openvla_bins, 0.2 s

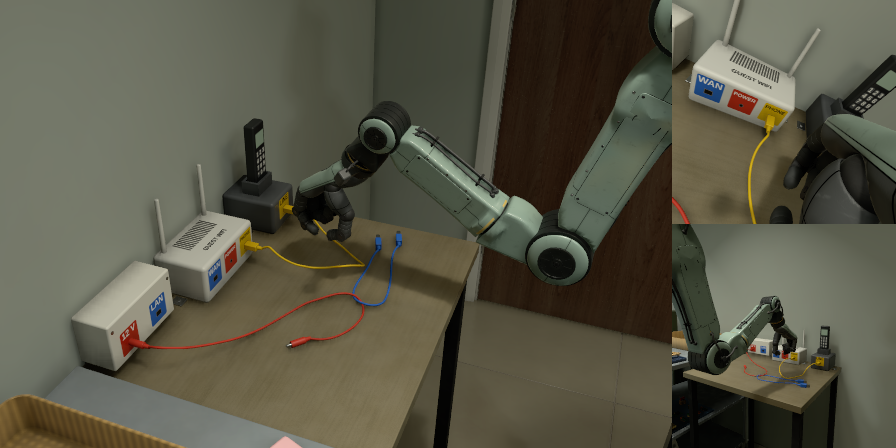R -22 24 1351, 3 90 44, -77 -26 59, 10, tips 22 36 129, 23 78 131, 8 53 89, -13 48 80. Base. Camera 1608, 0 -85 -53

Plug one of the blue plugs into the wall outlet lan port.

145 121 143 143 108 114 24 128 128 128 128 128 128 128 128 128 128 128 128 128 128 128
